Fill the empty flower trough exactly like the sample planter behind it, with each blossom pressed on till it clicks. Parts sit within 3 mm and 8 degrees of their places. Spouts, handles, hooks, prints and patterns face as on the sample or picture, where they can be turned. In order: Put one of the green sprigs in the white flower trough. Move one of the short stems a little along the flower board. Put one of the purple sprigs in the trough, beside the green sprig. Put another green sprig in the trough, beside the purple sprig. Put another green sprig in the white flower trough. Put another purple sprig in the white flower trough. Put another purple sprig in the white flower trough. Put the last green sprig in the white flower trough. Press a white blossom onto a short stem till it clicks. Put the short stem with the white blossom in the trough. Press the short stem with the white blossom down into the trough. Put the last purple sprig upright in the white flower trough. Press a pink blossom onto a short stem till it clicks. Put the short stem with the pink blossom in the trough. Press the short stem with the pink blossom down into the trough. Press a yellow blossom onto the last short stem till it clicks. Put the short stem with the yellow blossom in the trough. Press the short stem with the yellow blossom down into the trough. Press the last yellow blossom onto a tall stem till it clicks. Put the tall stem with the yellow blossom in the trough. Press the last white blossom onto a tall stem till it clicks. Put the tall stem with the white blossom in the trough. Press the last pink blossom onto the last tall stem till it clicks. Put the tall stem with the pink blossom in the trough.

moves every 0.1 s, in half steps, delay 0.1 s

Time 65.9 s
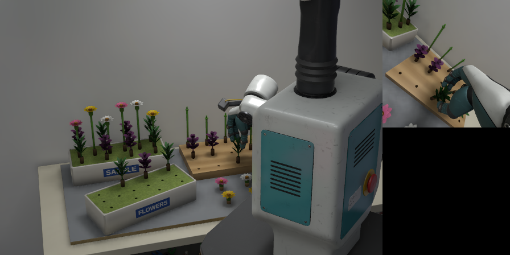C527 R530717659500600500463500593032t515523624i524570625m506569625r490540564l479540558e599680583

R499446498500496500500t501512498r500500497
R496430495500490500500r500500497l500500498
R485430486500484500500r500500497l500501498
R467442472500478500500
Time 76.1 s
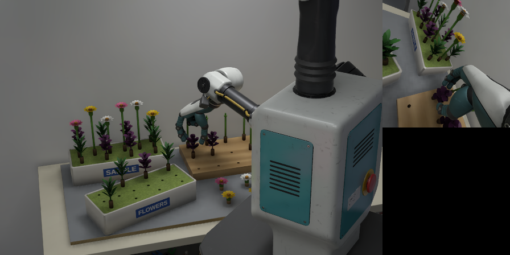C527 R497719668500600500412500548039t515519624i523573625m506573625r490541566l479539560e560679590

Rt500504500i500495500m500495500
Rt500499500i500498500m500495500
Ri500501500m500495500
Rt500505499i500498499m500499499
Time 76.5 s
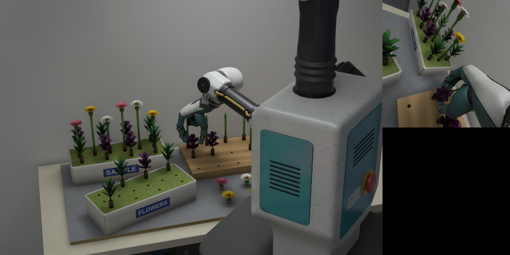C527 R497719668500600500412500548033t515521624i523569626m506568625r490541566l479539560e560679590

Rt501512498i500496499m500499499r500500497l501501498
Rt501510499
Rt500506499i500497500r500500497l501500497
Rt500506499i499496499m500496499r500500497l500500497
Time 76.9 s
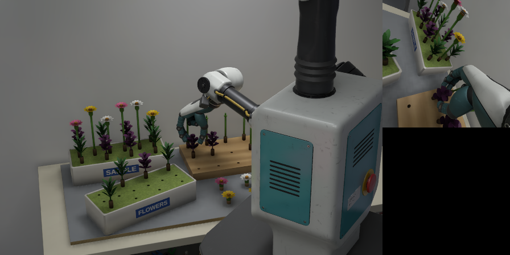C527 R497719668500600500412500548031t515523624i524569625m506568625r490541564l479539558e560679590

R500486497t500507499i499495499
R500468497r500500497l500500498
R500448497500498500500t501509498i500495499m500495498r500500497l501501498
R501432494500496500500t501510498i500495499l501501498
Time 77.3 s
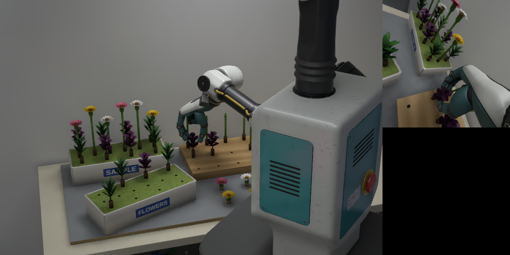C527 R497717668500600500412500548029t515523624i523568625m506567625r490540561l479539555e560678591

R499428481500494500500i500495499r500501497l500501498
R497438462500492500500l500500498
R497456435500490500500i499495499l500501498
R495470412500488500500t501511498i499494499m500495499r499501499l500501499
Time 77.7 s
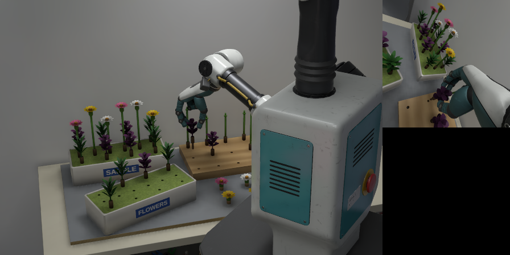C527 R497704665500600500410500544028t515524624i524567625m506566625r491541557l479540552e563677592

R492480394500486500500t501512498
R489486387500484500500r499501499
R481490385497482500500i499493498m499494498r500501499
R470492388497482500500
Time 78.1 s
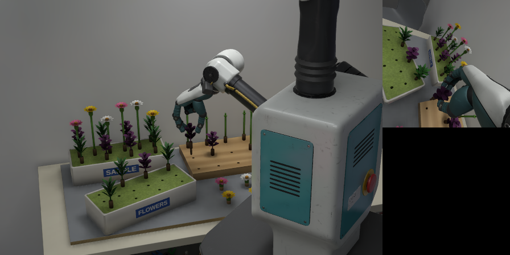C527 R495700645500600501407499536027t515525624i524567625m507566625r490542556l478541551e571683587

R456492393499482498500
R444492400500482500500
R430490408498482501500
R421490416500482500500
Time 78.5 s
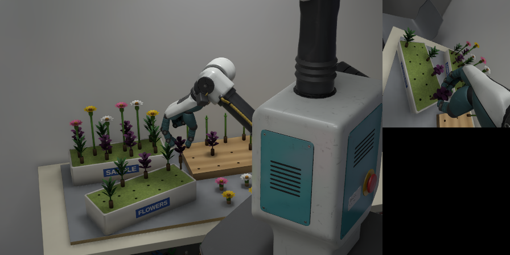C527 R487699624500600501403500524026t515525624i523566625m506565625r490543556l478541551e562691576

R416490425499482498500
R415492431499484498500
R424496439500488500500
R437502447500490500500
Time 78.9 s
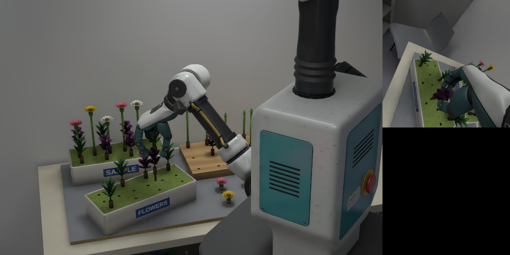C527 R470698609500600500401500512026t515525624i523566625m506565625r490543556l478541551e540693561

R456510463
R475518479501496502500
R491520491
R499510496t500512497
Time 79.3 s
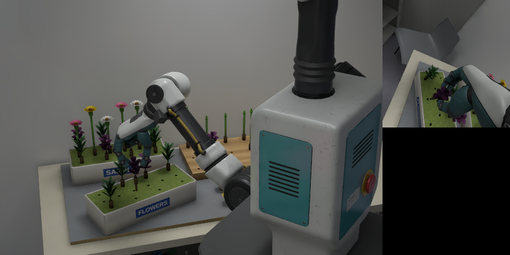C527 R460700601500600500400500507026t515525624i523566625m506565625r490543556l478541551e530692552

hold
hold
R499504496
R501512494
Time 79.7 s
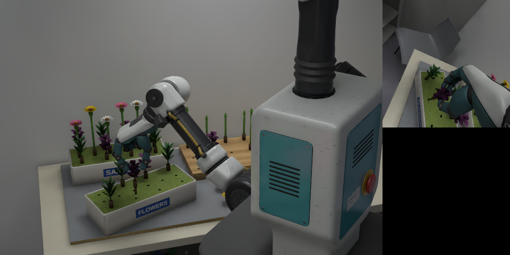C527 R460702601500600500400500506026t515525624i523566625m506565625r490543556l478541551e531692552

R501516494
R502516496
hold
hold
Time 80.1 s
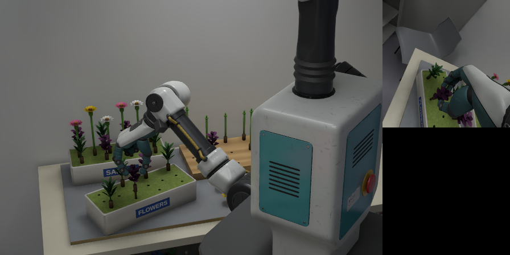C527 R460705600500600500400500506026t515525624i523566625m506565625r490543556l478541551e532693550

hold
R499510498t501516496i499491498m500493498
R498524501t501518495m500492497
R500530500t501519495i499490498m500491497
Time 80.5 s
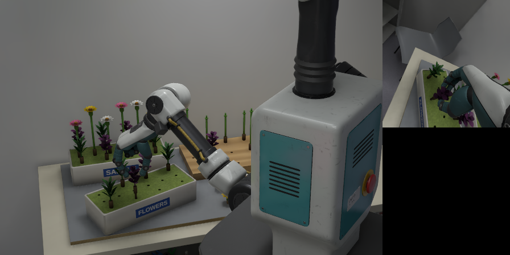C527 R460706600499600500400499506025t515526624i523565625m506565625r490543556l478541551e532693550

R500530500
R502522499
hold
hold
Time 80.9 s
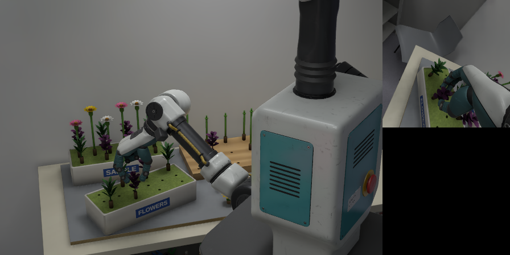C527 R460710601499600500400499506023t514526624i524564625m506565625r490543556l478541551e534694550

R500502497t501514497i499493498m500494498
R500498497t500505499i500498499m500498499
Rt500499500i500501500m500501500
R500498497t500497500i500503500m500503500
Rt500495500i500505500m500505500
Rt501488500i500514500m500514500r500500503l500499502
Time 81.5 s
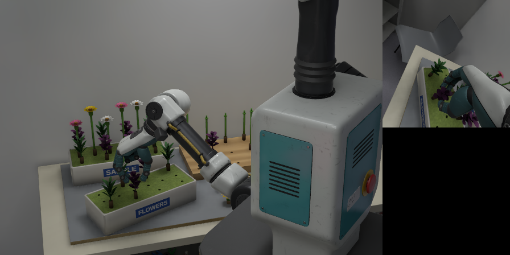C527 R460710601500600500400500506028t514524624i524567625m506566625r490543556l478541551e534694550

Rt501488500i500513500r500499504l500498505
Rt501494500i500508500m500508500r500498507l500499504
Rr500499504
R500488497t500495500i500506500m500506500r500501503l500500502
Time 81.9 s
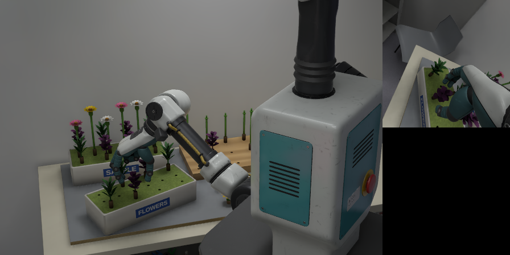C527 R460710601500600500400500506052t515513624i524580625m506580625r490541560l478540555e534694550

R500470497r500500502
R503456500
R506452505r500500502l501500502
R517458520500502500500r500500502
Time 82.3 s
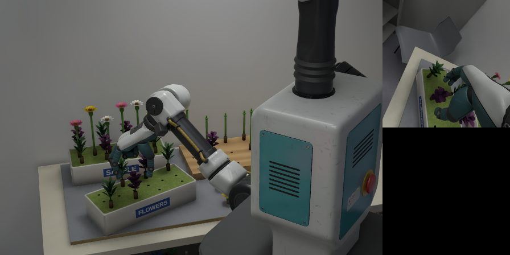C527 R460706601500600500400500506062t515508624i524585625m506585625r490541564l478540557e532693551

R531470539500506500500
R545484559500508500500r500499501l500500501
R556490573500508500500l500499501
R563492583500510500500
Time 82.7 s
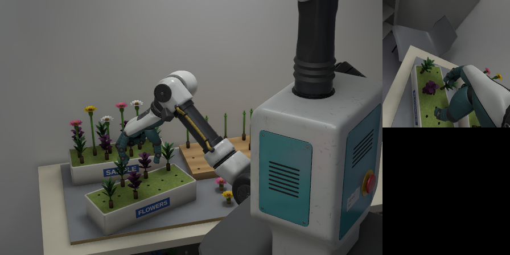C527 R466700609500600500400500510063t515508624i524586625m506585625r490541566l479540559e537692560

R565494586500512500500
R564496584500512500500
R564496584500512500500
R564494584500514500500
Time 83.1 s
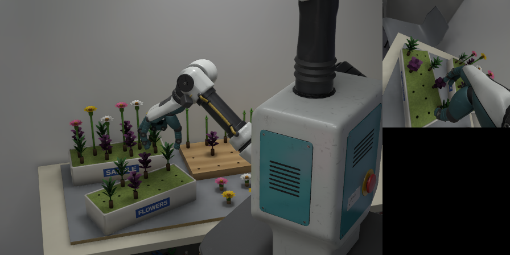C527 R479700626500600500401500517063t515508624i524586625m506585625r490540566l478539560e552689576

R565494586500514500500
R565494586500514500500
R565494586503514500500
R564496584503512500500
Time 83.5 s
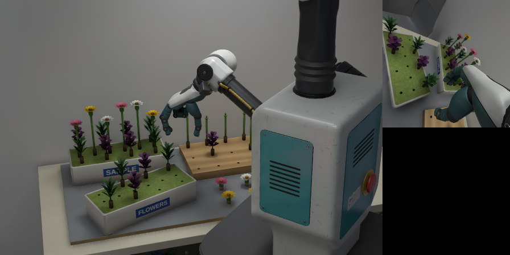C527 R492699644500600499404500526063t515508624i524586625m506585625r490540566l478539560e566682588

R564498584500512500500
R560502582500512500500
R556508573502510499500
R543522555502508499500
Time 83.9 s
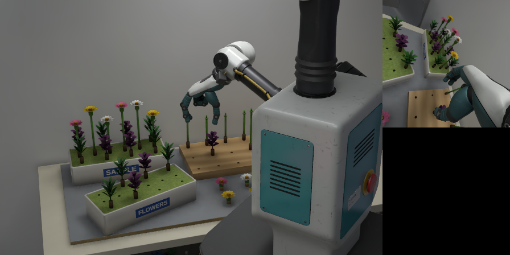C527 R505700662500600499406500535063t515508624i524586625m506585625r490540566l478539560e574674595

R528534534501506502500
R513542515501504502500
R507536502
R500524497502502499500
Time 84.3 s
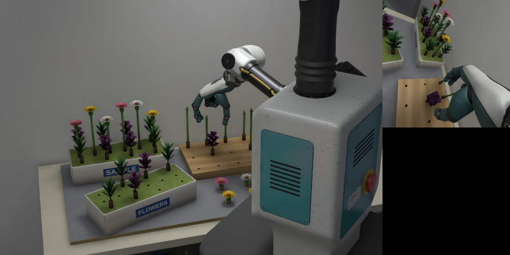C527 R512707671499600500408500539063t515508624i524586625m506585625r490540566l478539560e575672596

R500508497
R500498497
hold
hold
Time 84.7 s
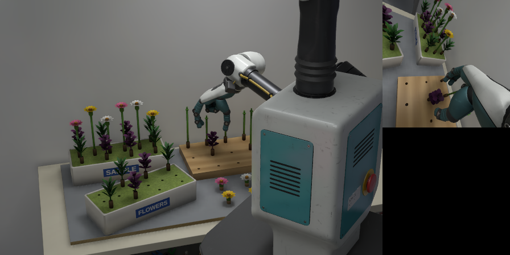C527 R512710672500600500408500540063t515508624i524586625m506585625r490540566l478539560e575673595

R500518497t500506500i500495500m500495500
R499538498
R499544498t500506500i500495500m500495500
R499532498t500505500i500495500m500495500
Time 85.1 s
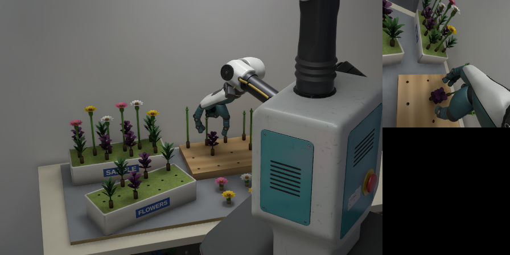C527 R512716672500600500408500540054t515512624i524581625m506581625r490540566l478539560e574674595

R500516497t500504500i500495500m500495500
R500502497t500504500i500495500m500495500
Rt500504500i500495500m500496500
Rt500504500i500495500m500496500
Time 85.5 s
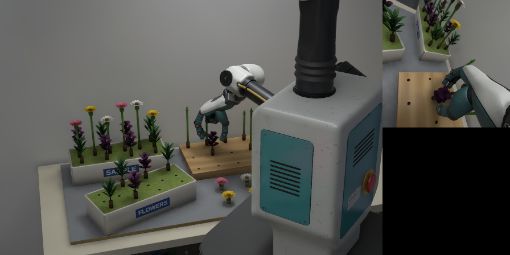C527 R512719672500600500408500540043t515517624i524576625m506575625r490540566l478539560e572675594

Ri500495500m500496500
Rt500503500i500495500m500496500
Rt500503500i500495500m500496500
Rt500504500i500495500m500496500
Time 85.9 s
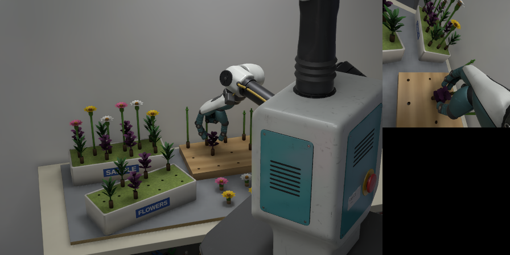C527 R512719672500600500408500540035t515521624i524570625m506571625r490540566l478539560e572675594

Rt500499500i499500500m500496500
Ri500501500m500496500
Rm500496500
Rt500504500i500498500m500501500
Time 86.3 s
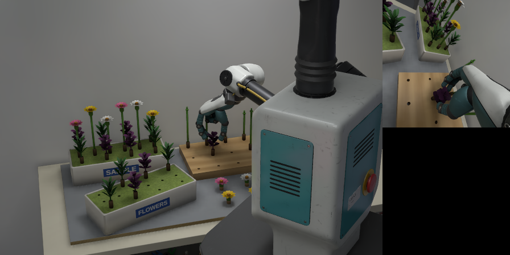C527 R512719672500600500408500540033t515520624i524569626m506566625r490540566l478539560e572675594

Rt500510499i499495499m500499499r500500498l500501499
Rt501514497i499493498m500497498r500500497l501500497
R500486497t501513497i499493498m500494498l501501497
R500470497i499492498m500493498r500500497
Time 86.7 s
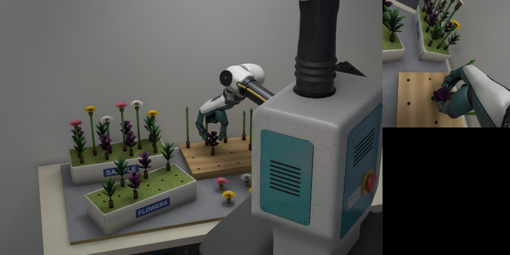C527 R512719672500600500408500540029t515523624i523568625m506567625r490540564l479539558e572675594

R500452493t501511498r500500497l501500498
R499442488l500500498
R494448472500498500500r500500497l500500498
R485460449
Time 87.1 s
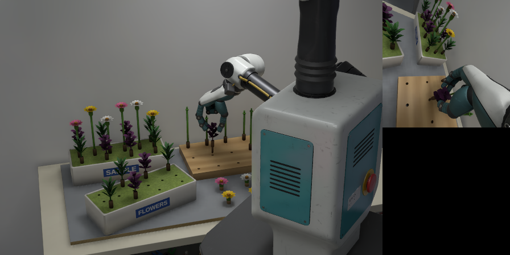C527 R511710671500600500408500540026t515524624i523566625m507565624r490540561l479540555e574674595

R479472424500496500500t501511498i500495499r500501497l500501498
R472476404500496500500
R465478394500494500500
R459480394498494501500r499501498l500501498
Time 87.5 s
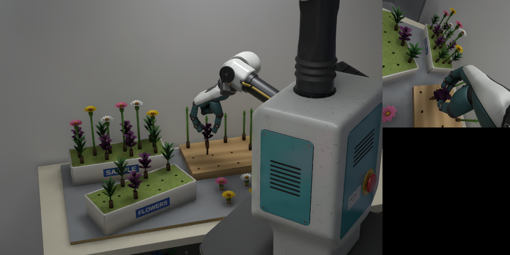C527 R507705655500600501407500537025t515525624i524566625m507564624r490541558l479541553e581677592

R454480397497494500500
R446480399499494498500
R438480404500492500500r500501499
R431480409500492500500
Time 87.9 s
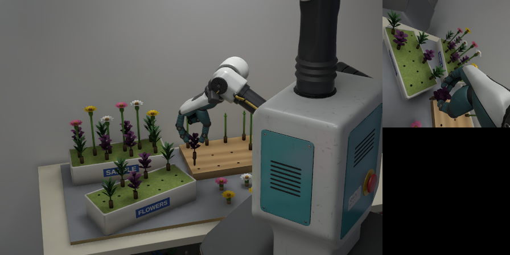C527 R496701634500600501406500533025t515525624i524566625m507564624r490542556l478542551e577686584

R429480416500494500500
R427482420500494500500
R434486430
R445494441499496498500
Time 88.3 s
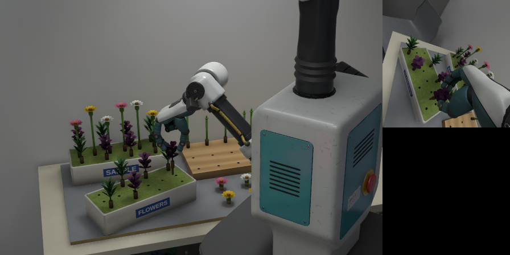C527 R482698618500600500404500529025t515525624i524566625m507564624r490542556l478542551e556694570

R462506458
R481518477500498500500
R493518490
R499508496
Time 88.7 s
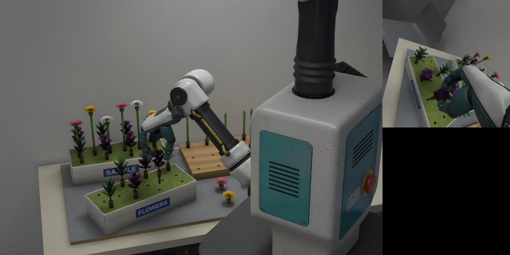C527 R475701611500600500404500527025t515525624i524566625m507564624r490542556l478542551e544696560

hold
hold
hold
R500504497
R500512497
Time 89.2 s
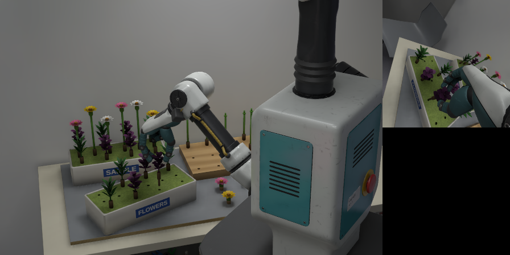C527 R475701611500600500404500527025t515525624i524566625m507564624r490542556l478542551e544696559

R500518497
R500516497
R500510497
hold
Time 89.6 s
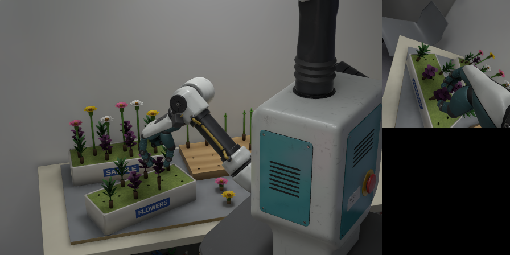C527 R475705611500600500404500527025t515525624i524566625m507564624r490542556l478542551e546697558

hold
R500510497t501513497i499493498m499494498r500501500
R499522498t502517496i499491498m499493498
R499530498m499492497
R500528497t502519495i499490498m500491497
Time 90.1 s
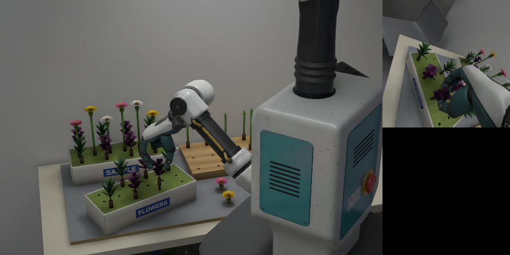C527 R475707611500600500404500527024t515525624i524565625m506564624r490543556l478542551e546697557

R500520497
hold
hold
R500502497t502514497i499493498m499494498
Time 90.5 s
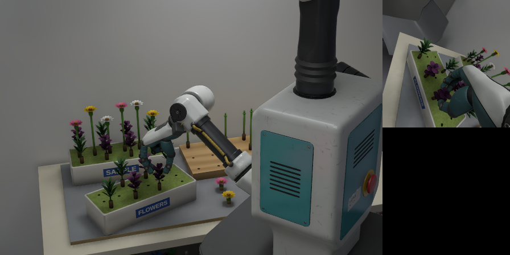C527 R475710611500600500404500528023t515526624i524564625m506563624r490543556l478542551e547698556

R500498497t501505499i500498499m500498499
Rt500499500i500501500m500501500
Rt500497500i500503500m500503500
R500498497t500495500i500505500m500505500
Rt500488500i500515500m500515500r500498503l500499501
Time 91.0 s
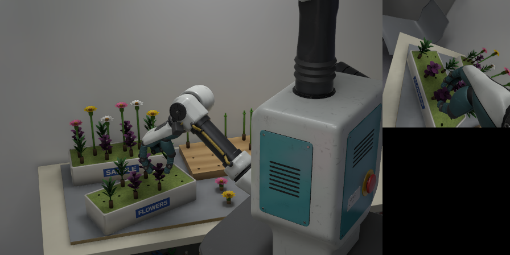C527 R475710611500600500404500527028t515523624i524567625m506566624r490543556l478542551e547698556

Rt500488500i499513500m500514500r500497504l501498505
Rt500494500i499508500m500509500r500499505l500499504
Rm500502501r500499503l500499503
R500486497t500496500i500505500m500506501r500500502l500500502
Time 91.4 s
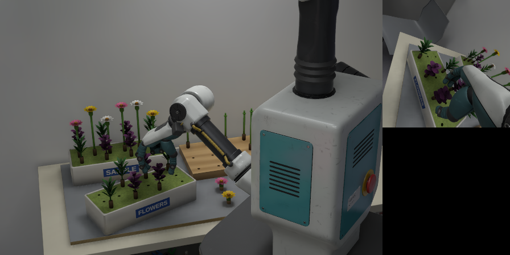C527 R475710611500600500404500527052t515513624i524580625m506580625r490541561l478540555e547698556

R500468497r500500502
R503456500500498500500i500505500r500500502l501500502
R511454505500496500500r500500502
R526460518500494500500r500500502l500500502
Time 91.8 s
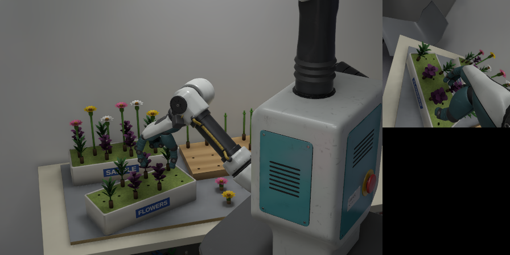C527 R475705611500600500404500527061t514509624i524585625m506585626r490541563l479540557e546697558

R545474531500490500500r500500502l500500502
R566490546500486500500r500500502
R581498557500482500500
R589500564500478500500
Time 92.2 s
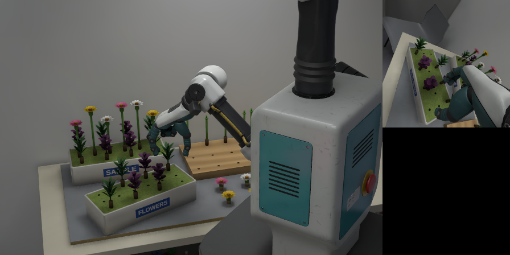C527 R485701619500600500402500519062t514508624i524586625m506585626r490541565l478539559e557694570

R592500564500474500500
R592502564500474500500
R590502565498474501500
R590500565498474501500
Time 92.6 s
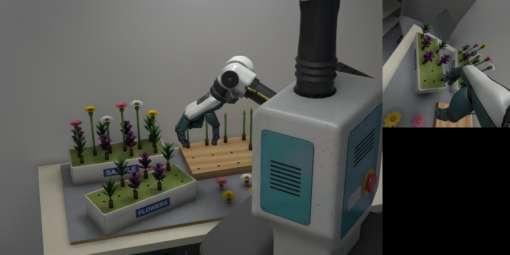C527 R504702633501600501400501501062t514508624i524586625m506585626r490541566l478539559e586681588

R590500565500474500500
R590500565500474500500
R590502565500474500500
R590502565500474500500
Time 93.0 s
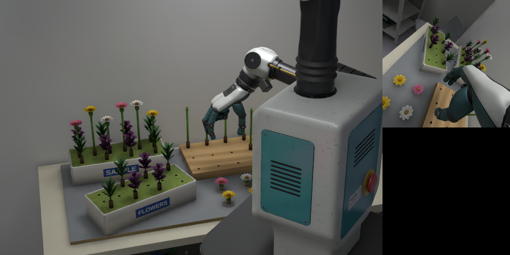C527 R523703647500600500402500482062t514508624i524586625m506585626r490541566l478539559e601663596

R586504563500476500500
R579508557500480500500
R567512548500486500500
R547516530500490500500
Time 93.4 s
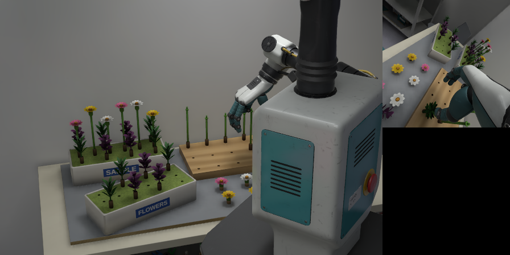C527 R540705660500600500405500468062t514508624i524586625m506585626r490541566l478539559e600657600

R525522514502492499500
R510520503
hold
hold
